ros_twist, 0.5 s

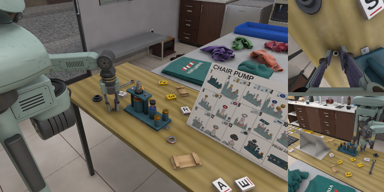R 531 113 20, 0 0 -100, 90 -43 0, 25. Base. Camera 83 -575 598, 58 61 -54, 71 -70 -2

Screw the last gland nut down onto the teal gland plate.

twist: {linear: {x: 0.000, y: 0.000, z: -0.001}, angular: {x: 0.00, y: 0.00, z: 0.00}}
gripper: {position: 0.012}
cmd_vel: {linear: {x: 0.000, y: 0.000}, angular: {z: 0.000}}
